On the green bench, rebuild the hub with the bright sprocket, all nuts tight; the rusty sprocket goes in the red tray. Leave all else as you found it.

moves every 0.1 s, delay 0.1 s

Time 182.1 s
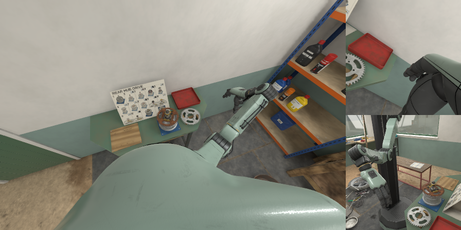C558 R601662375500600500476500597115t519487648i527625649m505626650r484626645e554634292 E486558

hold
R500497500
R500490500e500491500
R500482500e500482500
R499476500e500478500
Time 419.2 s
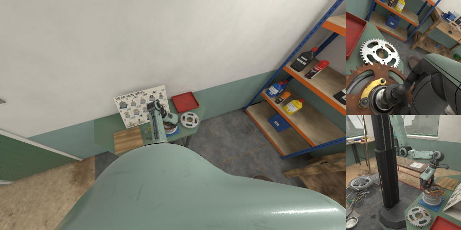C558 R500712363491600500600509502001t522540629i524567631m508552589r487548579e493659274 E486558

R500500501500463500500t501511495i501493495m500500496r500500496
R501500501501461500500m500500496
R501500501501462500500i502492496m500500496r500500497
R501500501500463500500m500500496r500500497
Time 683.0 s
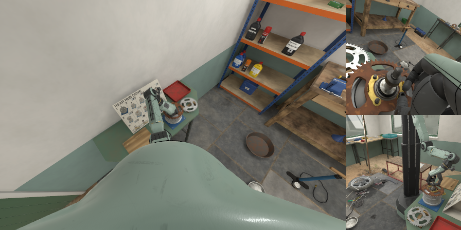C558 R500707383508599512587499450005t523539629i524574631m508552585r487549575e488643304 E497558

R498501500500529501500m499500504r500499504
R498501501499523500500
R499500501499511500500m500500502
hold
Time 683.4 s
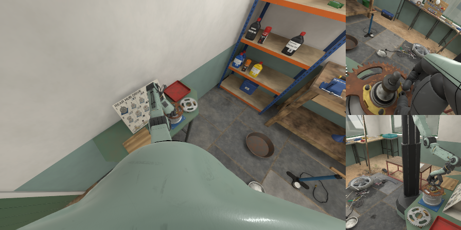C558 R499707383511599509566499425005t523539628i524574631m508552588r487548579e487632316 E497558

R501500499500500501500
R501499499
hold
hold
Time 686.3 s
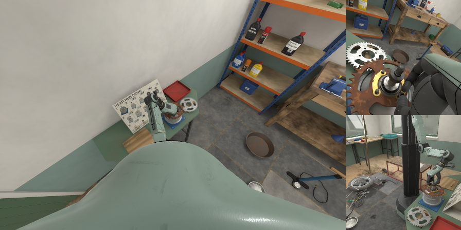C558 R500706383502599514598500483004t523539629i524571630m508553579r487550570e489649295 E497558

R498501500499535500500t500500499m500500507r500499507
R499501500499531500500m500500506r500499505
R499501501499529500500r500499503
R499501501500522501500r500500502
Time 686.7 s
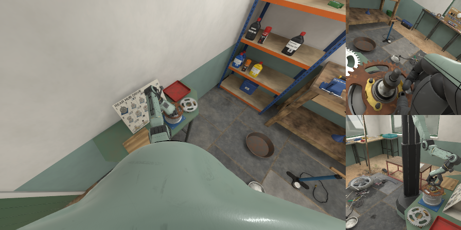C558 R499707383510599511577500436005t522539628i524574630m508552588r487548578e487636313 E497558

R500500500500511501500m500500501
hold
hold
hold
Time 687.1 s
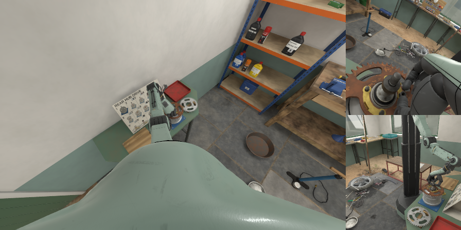C558 R499707383511599509566500425005t522539628i524574630m508552589r487549579e487633316 E497558

hold
Rt500501500i500499500
R500501500500499500500t500504500i500495500
R500500500500498500500
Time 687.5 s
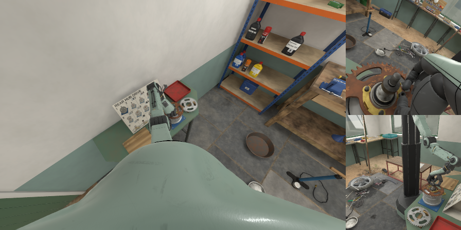C558 R499707383510599509566500425004t522539628i524573631m508552589r487549579e487633315 E497558

R500499500500497500500t500504500i500495500
R500500499500493500500t500499500i500499500
R501500499500486500500t500502499i500497498m500500499r500500499
R501501499500477500500t500502498i501496497m500500497r500500497
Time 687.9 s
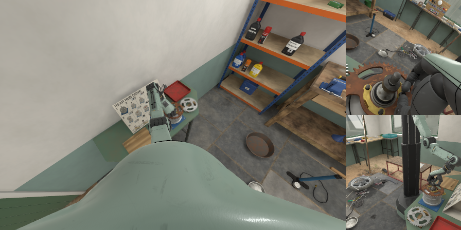C558 R499707383509599510573500432001t523541629i524570631m508552589r487549579e487637311 E497558

R501501499500470499500t500504498i501496498m500500496r500500496
R502501499500465499500m500500496
R502501500500462500500t500505498m500500496r500500497
R502501500501461500500i501495498m500500496r500501497
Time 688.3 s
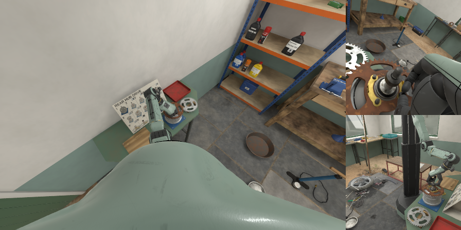C558 R500707383504599513596500472001t522541628i525569630m508552585r487549575e489649295 E497558

R503501500501460500500t501506498m500500497r500501497
R503501501501462500500t501507497i501494497m500501497r500501497
R502501501501477499500
R501501500501492499500t501509496i501493497m500501497r500501498
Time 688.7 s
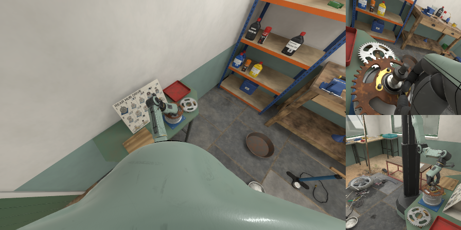C558 R500707383496599513596500527001t522541629i525569630m508553580r487550572e494657280 E497558

hold
Rt501510496i501492497m500500497r500501498
Rt501507497i501494498m500500499
R500500500t500503499i500498499m500500501r500499500
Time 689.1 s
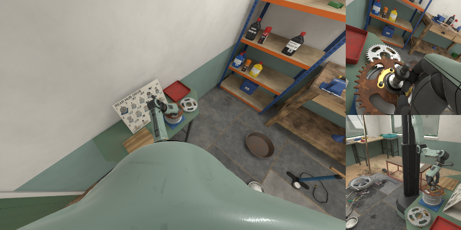C558 R500706383496599514595499530001t522541629i525568631m508554577r487551569e495658279 E497558

R500499500500503500500t500500499i500501500r500499501
R499498500500517500500t500499500
R498497500500532500500i500502500
R498498500499539500500t500498500i500503500m500500501r500500501
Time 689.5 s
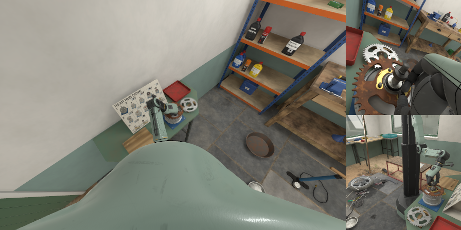C558 R500706383499599514599500513002t522540629i525569631m508554578r487550570e492654286 E497558

R498500501499541500500i499504500m500499506r500499505
R498500501500539500500t500499500m500500507r500499507
R498501500500534500500m500500507r500499506
R498501500499530501500m500500503r500499504
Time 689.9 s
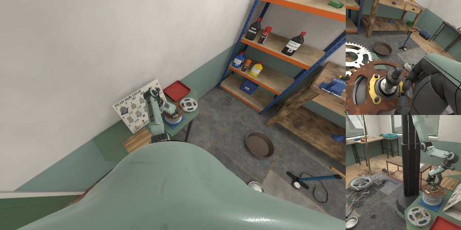C558 R500706383507599513589500455006t522539629i524573631m508553585r487549576e488643304 E497558

R499501501499529501500t500501500m500500502r500499503
R499501501499523500500m500500502r500500502
R499500500499511500500
R500500500500503501500m500500502
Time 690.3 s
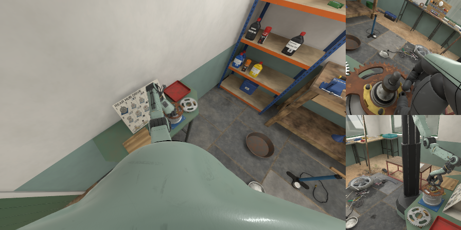C558 R499707383511599509567499426005t522539629i524573631m508553588r487548579e487632316 E497558

hold
hold
hold
R500500500500499500500t500501500i500499500
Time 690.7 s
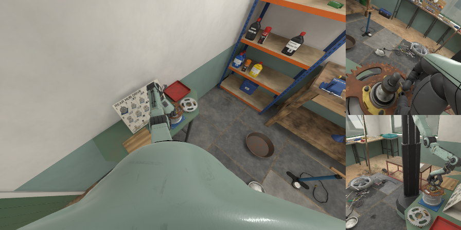C558 R499707383511599509566500425005t522539629i524573631m508553589r487548580e487632316 E497558

R500500500500498500500t500504500i501495500
R500500500500498500500
R500500500500497500500t500504500i501495500
R501500499500493500500t500501499i500499499
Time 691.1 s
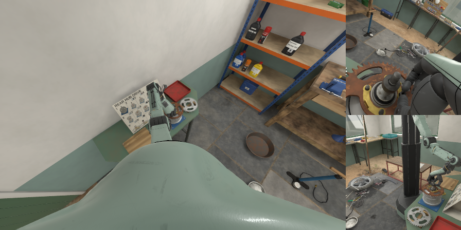C558 R499707383510599510568500427001t522542629i525570631m508553589r487548580e487634315 E497558

R501500499500487500500t500502498i500497498m500499498r500500498
R501501499500478500500m500499496r500500497
R502501499500470500500t500504498i500496498r500500496
R502501499500465499500m500500497r500500497
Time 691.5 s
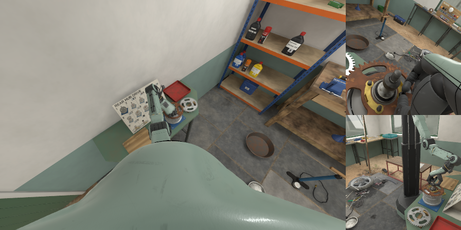C558 R500707383507599511585500447000t522541628i524569630m508552586r487549577e488643304 E497558

R502501500500462499500t501506498i501495498m500500497r500501497
R503501500501460500500m500500497r500501497
R503501500501460500500t501507497i501494498m500500497r500501497
R503501501501463500500
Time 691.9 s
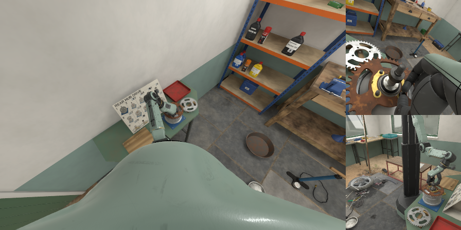C558 R500707383499599514600500502000t523541629i524569630m508552583r487550573e492655285 E497558

R502501501501476499500t500508496i501494497m500501497r500501498
hold
R501501501500499500500t500510495i501493496m500501497r500501497
hold
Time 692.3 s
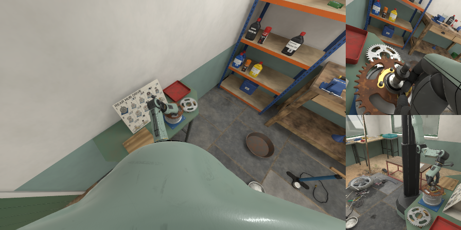C558 R500707383496599513595499530001t522541629i524569631m508553580r487551571e495657279 E497558

Rt501510495m500501497r500501498
Rt501508497i501494497m500500498
R501500500t500503499i500498499m500500501r500500501
R501498500500503500500t500499500i500501500
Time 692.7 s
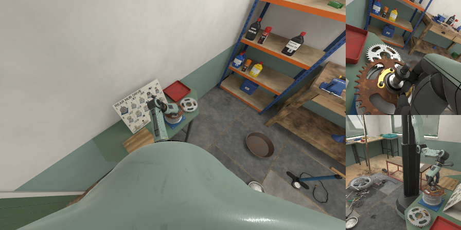C558 R500706383496599513595500530001t522541629i524569631m508554577r487552568e495657279 E497558

R500498500500517500500
R498498500500532500500t500499500i500502500
R497499500500539500500t500499500i500502500
R497499501500541500500t500498500i499504500m500499504r500498504
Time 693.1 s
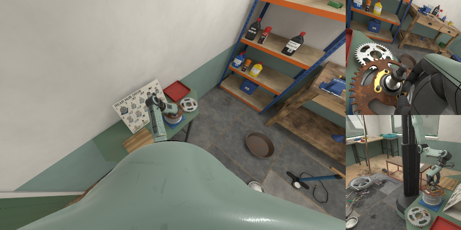C558 R500706383500599514600500498003t522540629i524570630m508554578r487551570e490652290 E497558

R497500501499539500500t500499500m500499506r500498506
R498501500499534500500m500499508r500499506
R499501500499531500500m500500506r500499505
R499501501499529501500m500500503r500499504
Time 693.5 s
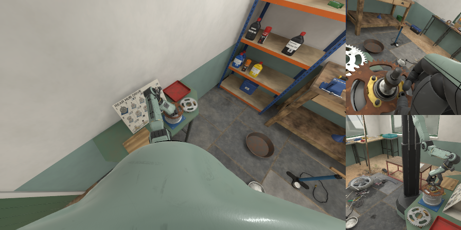C558 R499707383508599512584500445005t522539629i524574631m508552586r487549576e487639308 E497558

R499501501500523501500m500500502
R500500500500511500500m500500502
Rr500500501
R500499499499500501500
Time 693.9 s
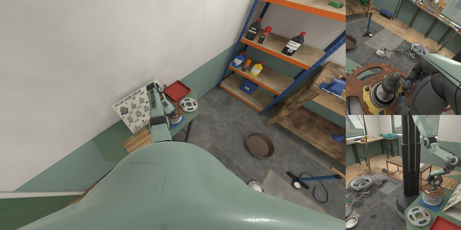C558 R499707383511599509566500425005t522539629i524574631m508552589r487548579e487633315 E497558

hold
hold
R500501501500499500500t500503500i500497500
Rt500505500i501495500
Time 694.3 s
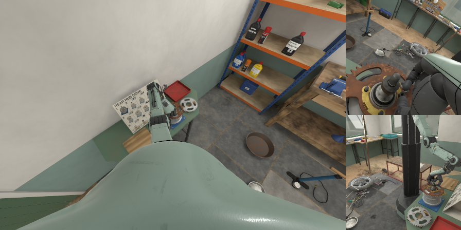C558 R499707383510599509566500425005t522539629i524574631m508552589r487548580e487632316 E497558

R499500500500498500500i501495500
R500499499500497500500t500499500i501495500
R501500499500493500500t500500499i500498499
R501500499500486500500t500503497i500497497m500500498r500500498
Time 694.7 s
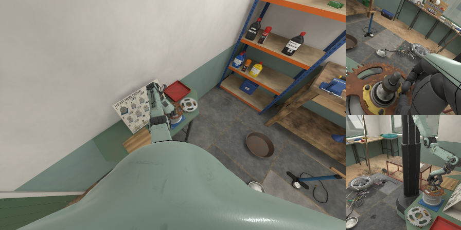C558 R499707383510599509569500428001t522541629i525569631m508552589r487548580e487634314 E497558

R501500500501477500500i500498498m500500496r500500497
R501500500501471500500t501505498i501497499r500500496
R502499499500470499500i501496499m500500496r500500497
R502499499500480499500t501506498i501495498m500500496r500500497
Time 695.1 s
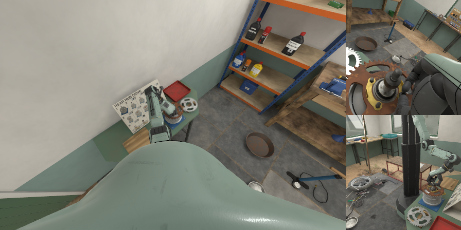C558 R500706383506599512590500457000t522542628i525569631m508553586r487548576e488646300 E497558

R501499500r500501497
R500499501t501507497i501494497m500500497r500501497
R500498501
Rt501509496i501493496m500501497r500501497
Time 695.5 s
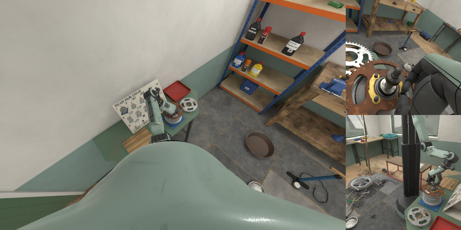C558 R500706383505599513595499468000t522541629i525569631m508553581r487549572e488647298 E497558

R500498500
Rm500501497r500501497
R500500500t501507497i501494497m500500497
Rt500505498i500496498r499501498
